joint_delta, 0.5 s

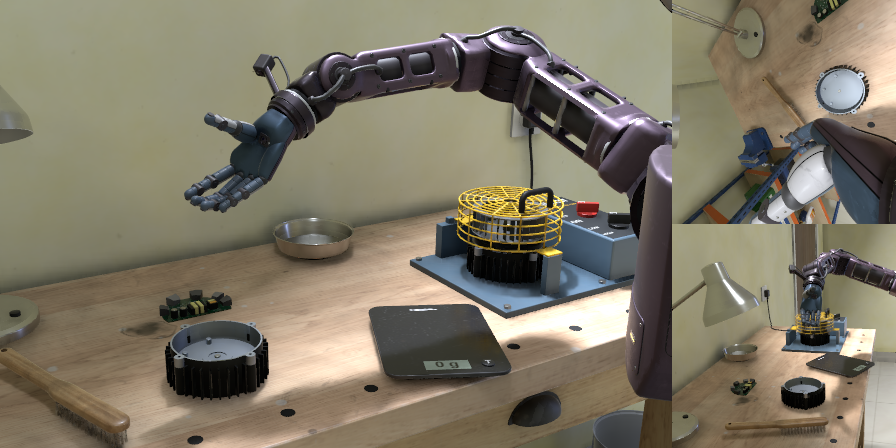R joints 120 43 -116 92 -49 28 -42, 612 -49 307, 43 90 10, 29 -4 -96, 81, tips 13 -10 103, 18 89 104, 3 90 105, -11 90 102, -24 88 86. Torso joints 649. Camera 211 835 549, 25 -91 -32, -97 -26 0

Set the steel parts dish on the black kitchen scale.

R430589476450852194982500t500500500m500500500r500500500l500500500 T501
